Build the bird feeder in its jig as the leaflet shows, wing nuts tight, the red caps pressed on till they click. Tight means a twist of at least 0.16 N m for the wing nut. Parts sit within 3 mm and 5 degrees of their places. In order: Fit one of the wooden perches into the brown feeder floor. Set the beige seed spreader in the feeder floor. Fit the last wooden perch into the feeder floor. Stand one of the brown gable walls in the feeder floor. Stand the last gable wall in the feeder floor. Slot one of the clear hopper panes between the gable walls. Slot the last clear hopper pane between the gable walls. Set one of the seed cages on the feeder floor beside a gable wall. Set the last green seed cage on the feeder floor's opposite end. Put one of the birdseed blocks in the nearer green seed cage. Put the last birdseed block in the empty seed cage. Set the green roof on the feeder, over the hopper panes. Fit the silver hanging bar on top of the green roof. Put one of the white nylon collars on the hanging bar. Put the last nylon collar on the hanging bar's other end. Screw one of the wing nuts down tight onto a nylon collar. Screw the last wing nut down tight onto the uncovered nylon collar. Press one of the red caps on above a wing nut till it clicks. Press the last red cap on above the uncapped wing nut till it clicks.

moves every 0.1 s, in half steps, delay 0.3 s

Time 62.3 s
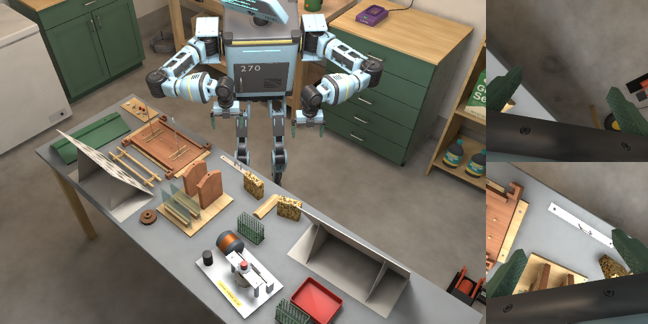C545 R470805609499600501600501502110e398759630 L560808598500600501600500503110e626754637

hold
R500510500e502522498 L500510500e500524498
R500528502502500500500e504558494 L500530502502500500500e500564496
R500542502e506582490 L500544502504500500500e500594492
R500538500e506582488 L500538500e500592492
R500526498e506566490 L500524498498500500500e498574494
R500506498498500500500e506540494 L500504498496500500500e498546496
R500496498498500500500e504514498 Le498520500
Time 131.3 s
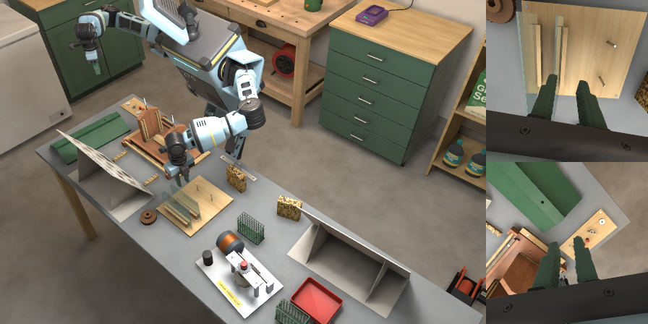C545 R312780686500600501474499597019e317744759 L430814532500600502572499570026e498748563

hold
L502502500
hold
hold
L498516500
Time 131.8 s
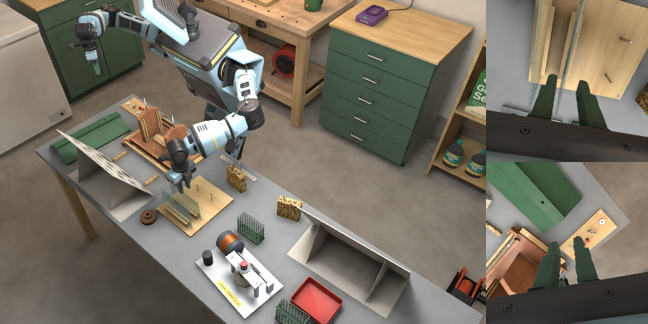C545 R312780686500600501474499597019e317744759 L431815528500600501566499575026e498748563

L498534500
L500544498
L500544498
L500538500
L500526500
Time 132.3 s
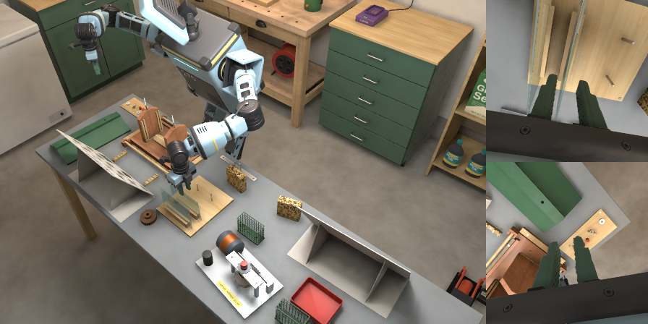C545 R312780686500600501474499597019e317744759 L431820528500600501566499575026e497750563

L500514500
hold
hold
L500500500500500500474
hold
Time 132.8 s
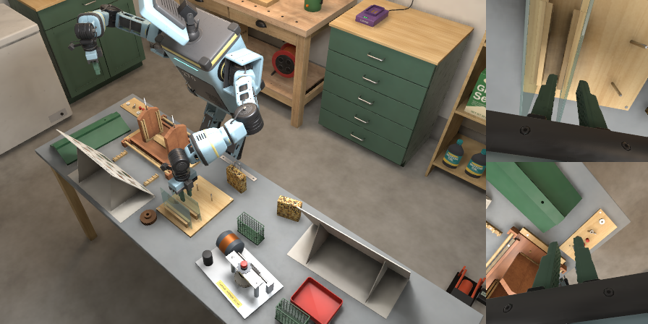C545 R312780686500600501474499597019e317744759 L431828527500600501566499575026e496753562

hold
hold
L498500498500500502500
hold
hold
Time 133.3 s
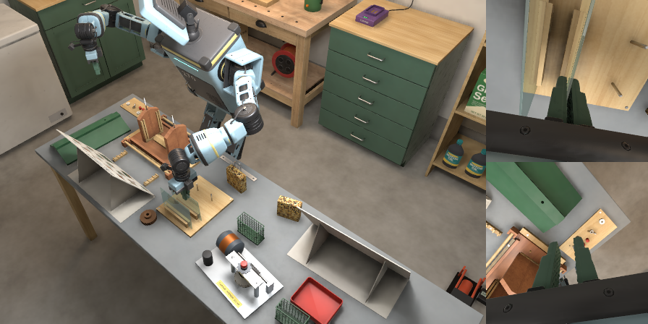C545 R312780686500600501474499597019e317744759 L431828528501600501566499575002e496753562

L498474500
L498446500
L498424500
L496418506e510462506
L484424532
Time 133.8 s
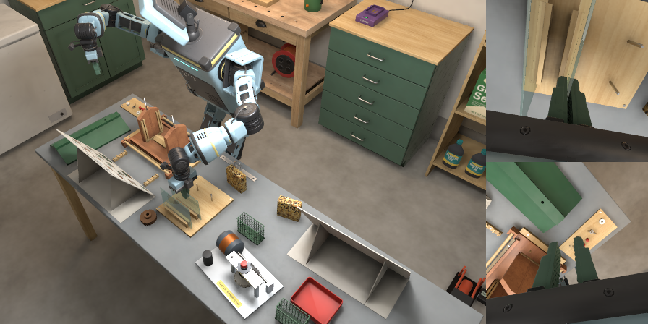C545 R312780686500600501474499597019e317744759 L431822528500600502566499575002e497751562

L469438560
L461454580
L459462588
L459464590
L457464590e472472504
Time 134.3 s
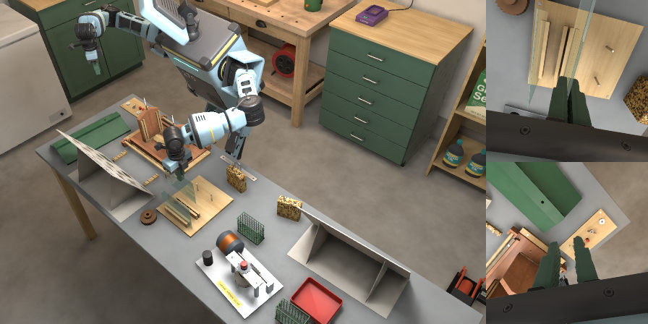C545 R312780686500600501474499597019e317744759 L425804539500600501566500575002e498743564

L457466588e466466506
L457466588
L457466590
L457466590
L457466590
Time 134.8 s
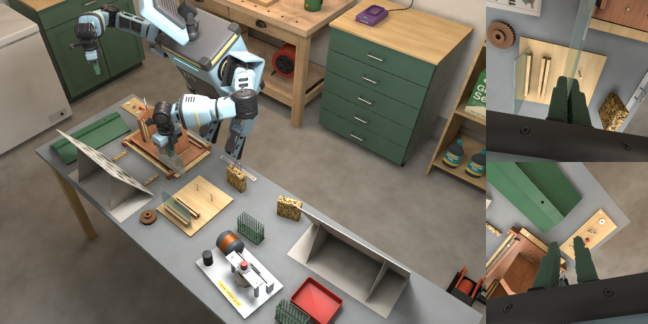C545 R312780686500600501474499597019e317743759 L413793566500600500566500575002e490735565

L459466590500500500500e448462517
L459464590
L457464590
L457466588
L457466588
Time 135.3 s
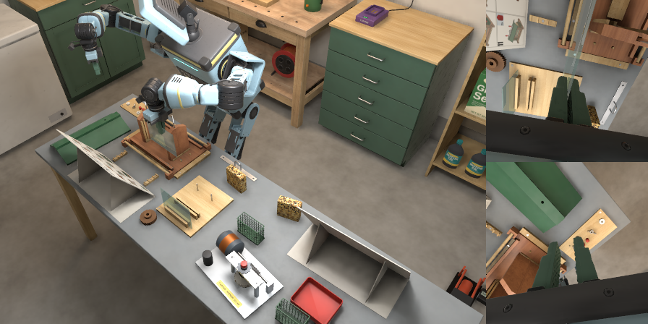C545 R312780686500600501474499597019e317744759 L402785588500600500566500575002e476726569

L457466590e438468535
L459472588e440466541
L465498576
L471526560
L484540532
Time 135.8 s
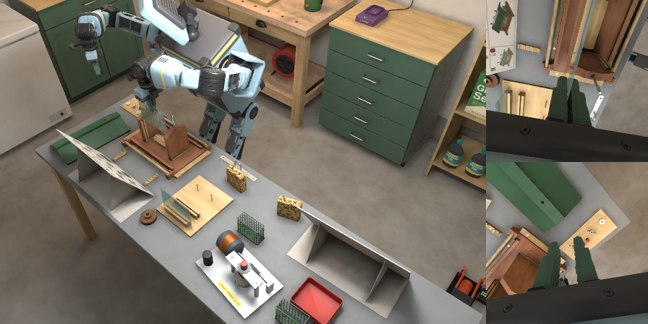C545 R312780686500600501474499597019e317744759 L391776612501600500566500575002e459718578

L496540510
L500524500
hold
hold
L500510500
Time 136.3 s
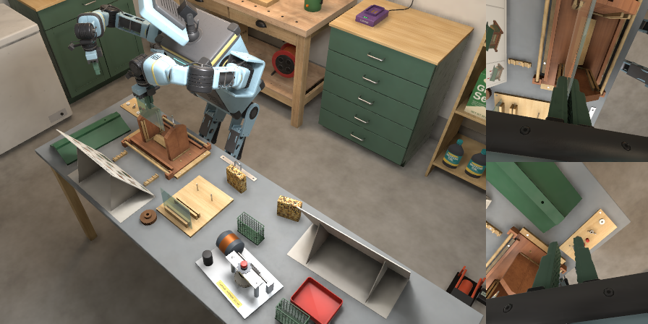C545 R312780686500600501474499597019e317744759 L387784620501600500566500575002e451720580

L500520498
L500518498
L500512500
L500510500
L500510500
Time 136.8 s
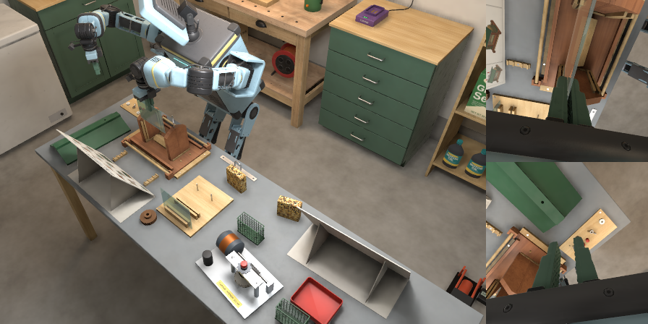C545 R312780686500600501474499597019e317744759 L387788620500600500566500575002e451721580

L500506500
hold
hold
L500510500
L500520500500502500500
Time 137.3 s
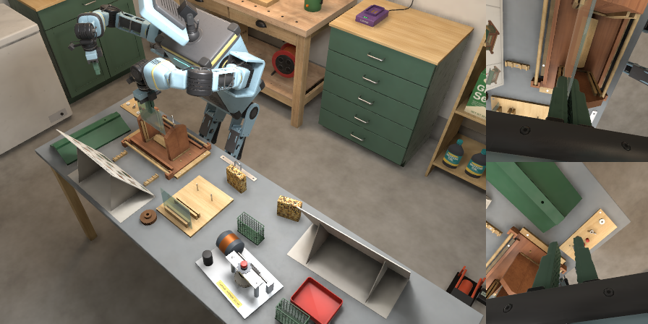C545 R312780686500600501474499597019e317744759 L387789620501600500566500575002e450722579

L500522502
L500518502
L500524500e496504500
L500536500
L500558500
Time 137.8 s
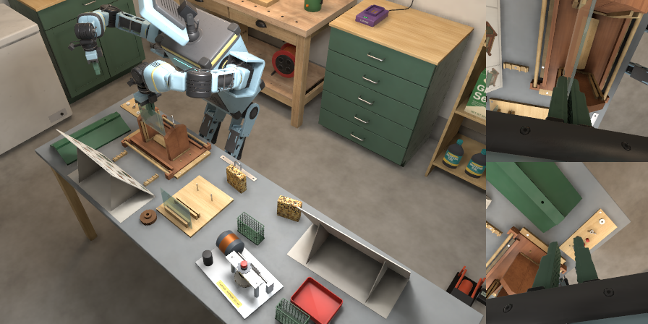C545 R312780686500600501474499597019e317744759 L387794620501600500567500575002e449724579

L500578500
L500584500
L500578500
L500558500e486528498
L502538500e490512502
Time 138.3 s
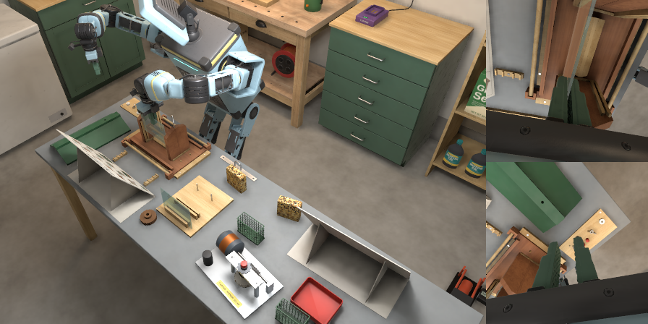C545 R312780686500600501474499597019e317744759 L387811620501600500567499575002e445732578

L500526500
L500520500
L500512500
hold
hold
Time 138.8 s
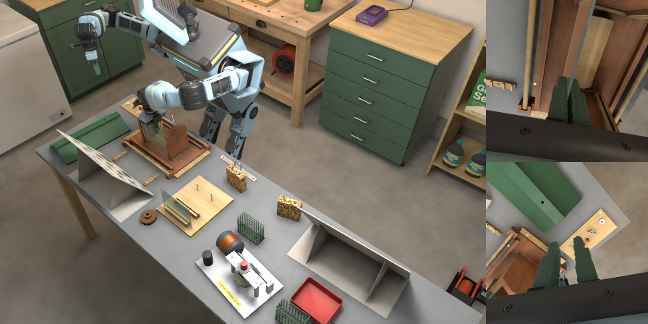C545 R312780686500600501474499597019e317744759 L387822620501600500567500575002e443737577

L502504500500500500515
hold
hold
hold
hold
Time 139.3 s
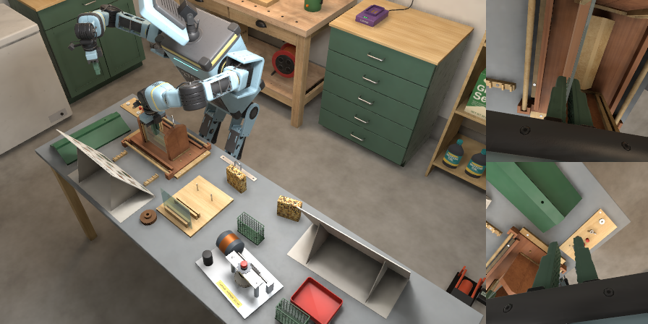C545 R312780686500600501474499597019e317744759 L387822620501600500567500575017e443737578

hold
L498472500
L500444498
L502426496500496500500
L502422492500492500500
L506442478500480500500
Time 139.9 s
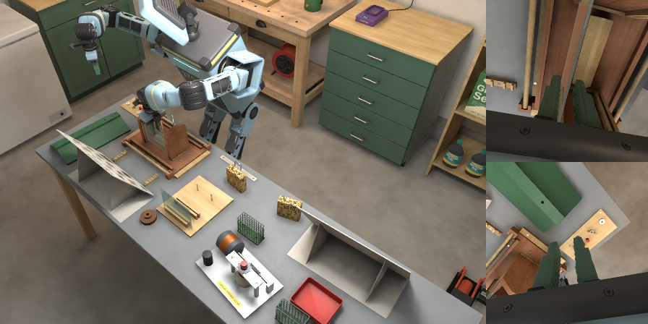C545 R312780686500600501474499597019e317744759 L387816620501600500566500575017e444734577

L510470466502468498509
L512488460502464498500e530486490
L512496458500462500500
L512498458498462500500
L514500460500462500500
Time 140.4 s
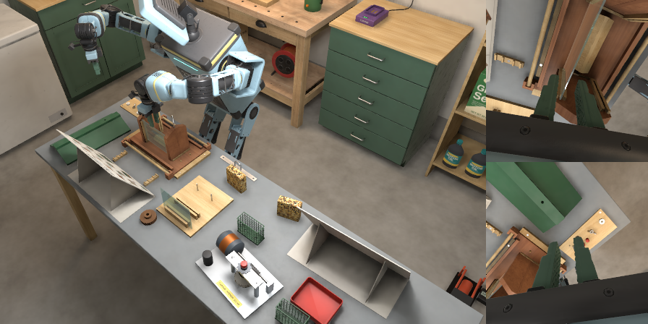C545 R312780686500600501474499597019e317744759 L389804613501600501549499587026e452728576

L512498458500462500500
L512498458500464500500
L512498460498464500500
L514500460498462500500
L512504460500462500500
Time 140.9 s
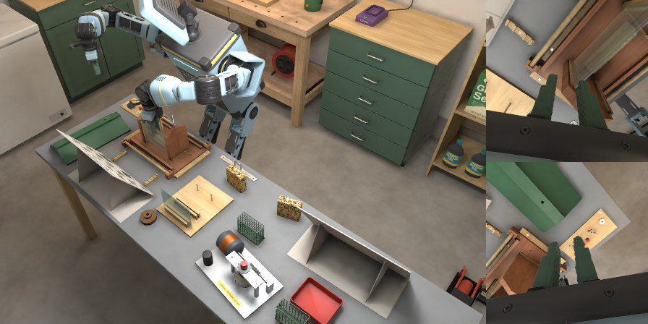C545 R312780686500600501474499597019e317744759 L393803602501600501515499599026e460727573

L512506458500462500500e522498494
L512506458500464498500e518496496
L512504460500464500500e520496496
L512506460500462500500e522500494
L512506460500462500500
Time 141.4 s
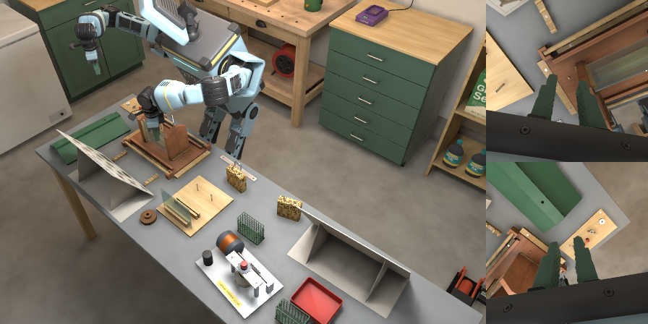C545 R312780686500600501474499597019e317744759 L396804591501600500479500598026e466727571

L512504460500462500500
L512504460500464500500
L514506458498464500500
L512508460498464500500
L512506460500462500500
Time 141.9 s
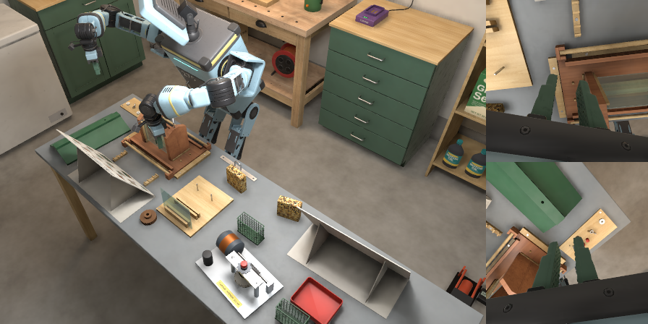C545 R312780686500600501474499597019e317744759 L400805580500600501446499584026e472728569

L512506460500462500500
L512506458500462500500
L512508458500464500500
L514508460500464500500e514516492
L512506460500462500500e516516492
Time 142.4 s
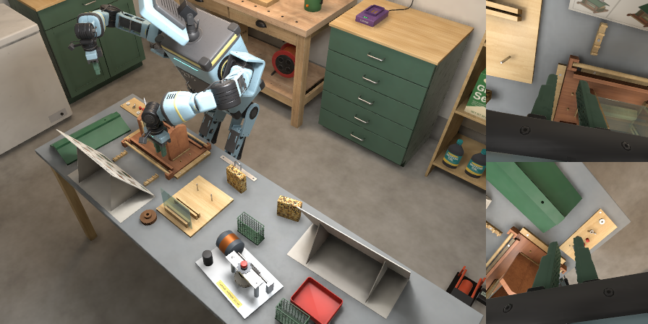C545 R312780686500600501474499597019e317744759 L403807569500600501420500559026e476729568

L512506460500462500500e512512494
L512508460500462498500
L512508460500462498500
L512506460498464500500
L512506460498464500500e510516494
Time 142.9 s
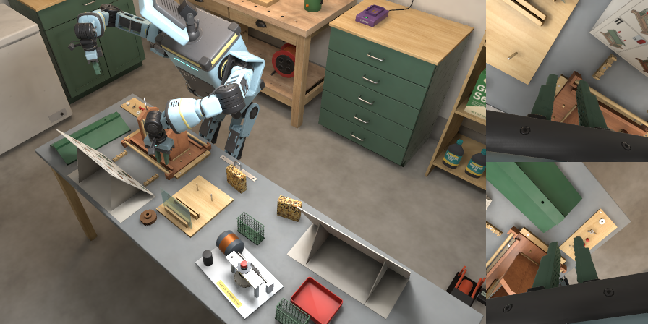C545 R312780686500600501474499597019e317743759 L407809558501600501404500527026e479733566

L512506458500462500500e512524492
L512508458500462500500
L512508460500462500500
L512508460500464500500
L512506460498464500500
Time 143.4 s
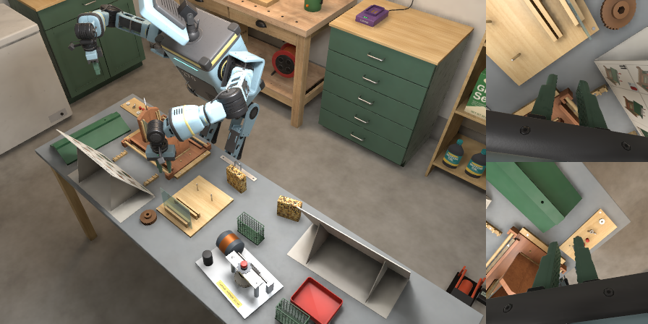C545 R312780686500600501474499597019e317744759 L410811547500600501400500492026e481737565

L512506460498462500500
L512508460500462500500
L512508460500462500500e502516494
L512508460500464500500e502520496
L512508458500464500500e498518498
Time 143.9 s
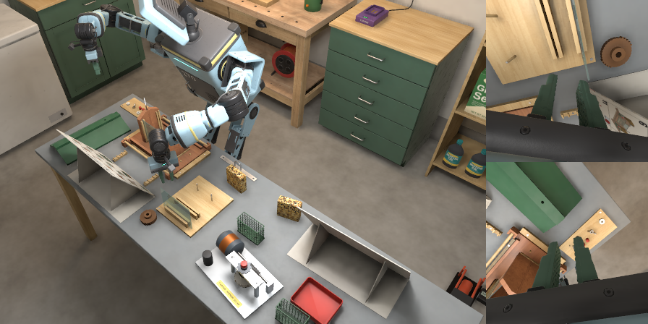C545 R312780686500600501474499597019e317744759 L413813536500600501410501457026e481739564

L512506460500464500500
L510504466498468500500
L508508474498474500500
L504502486500486500500
L502500496500496500500
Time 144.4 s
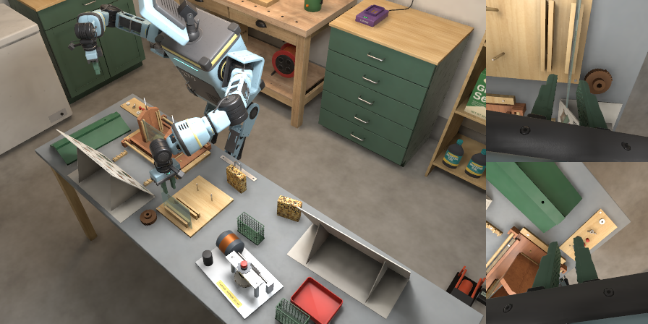C545 R312780686500600501474499597019e317744759 L417815524500600501431501428026e481743563

hold
hold
L500516500
L500534500
L502546500
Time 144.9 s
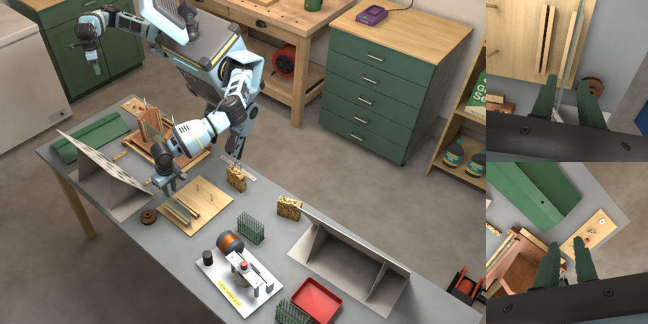C545 R312780686500600501474499597019e317744759 L417815523500600501434500425026e480743563

L500546500
L500538500
L500526500
L500514500
L500504500
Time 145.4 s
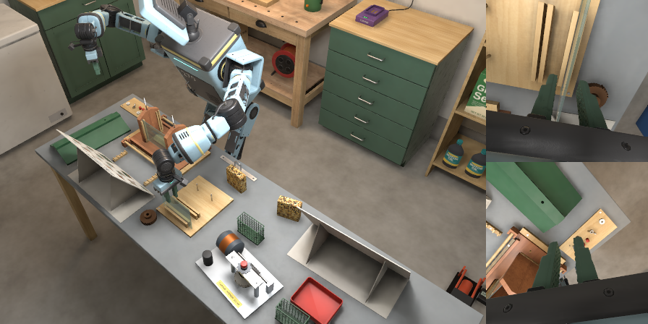C545 R312780686500600501474499597019e317744759 L417826523500600501434500425026e479749562

hold
L500498500500498500474
hold
L500500500
hold
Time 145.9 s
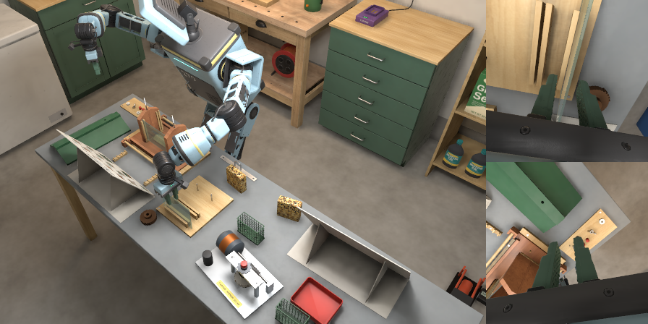C545 R312780686500600501474499597019e317744759 L417827523500600500434500425021e479749562

hold
hold
L502474502
L502444502
L500420504502502500500
L500416508502506500500
